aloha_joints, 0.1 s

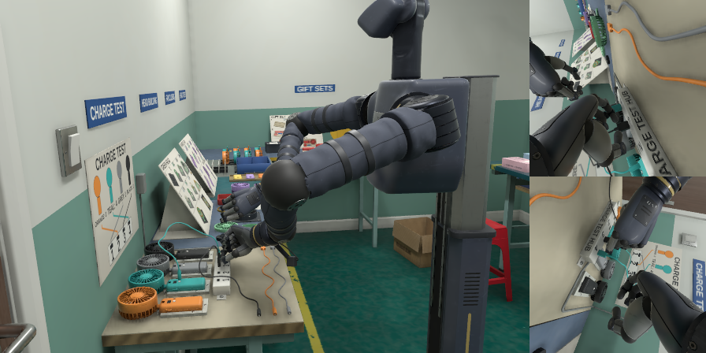R joints 77 49 -117 120 -18 -55 35, 548 -161 117, 81 -32 -48, 37 93 0, 7, tips 18 31 106, 18 63 108, 6 43 74, -10 40 66, -22 39 59. L joints 74 21 -123 102 -19 -54 43, 547 -7 49, 85 13 -50, -15 99 0, 8, tips 16 -31 106, 18 -63 109, 6 -45 62, -10 -43 55, -22 -42 51. Torso joints 710. Base. Camera 397 1113 521, 1 -98 -21, -100 -1 -3
[1.296, 0.372, -2.145, 1.786, -0.338, -0.938, 0.753, 0.08, 0.016, -0.031, 0.106, 0.018, -0.063, 0.109, 0.006, -0.045, 0.062, -0.010, -0.043, 0.055, -0.022, -0.042, 0.051, 1.342, 0.862, -2.043, 2.096, -0.317, -0.954, 0.617, 0.07, 0.018, 0.031, 0.106, 0.018, 0.063, 0.108, 0.006, 0.043, 0.074, -0.010, 0.040, 0.066, -0.022, 0.039, 0.059, 0.710, 0.000, 0.000, 0.000]

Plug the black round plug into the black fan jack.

[1.349, 0.413, -2.141, 1.909, -0.284, -0.994, 0.711, 0.08, 0.016, -0.031, 0.106, 0.018, -0.064, 0.109, 0.006, -0.044, 0.068, -0.010, -0.042, 0.060, -0.022, -0.040, 0.054, 1.340, 0.856, -2.036, 2.099, -0.300, -0.958, 0.628, 0.07, 0.018, 0.031, 0.106, 0.017, 0.062, 0.108, 0.006, 0.044, 0.074, -0.010, 0.041, 0.066, -0.021, 0.039, 0.059, 0.710, 0.000, 0.000, 0.000]
